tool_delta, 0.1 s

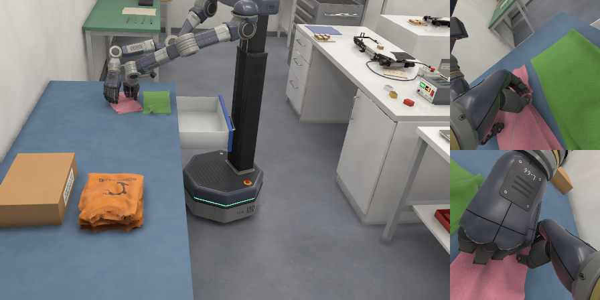R -497 910 1935, -1 100 -2, 4 -2 -100, 30, tips 15 24 125, 21 70 126, 4 67 125, -13 68 122, -27 69 109. L -405 911 1967, -1 100 4, 27 4 -96, 0, tips 16 -45 121, 21 -59 125, 4 -57 125, -13 -53 122, -28 -55 109. Base. Camera 1727, 4 52 85, 100 -7 0

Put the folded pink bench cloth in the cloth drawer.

R500499503500500500483t502517496i500491498m500496499r500494500l500495500 L499500501t503481491i499515494m501506497r500499500l500500500 B500500500
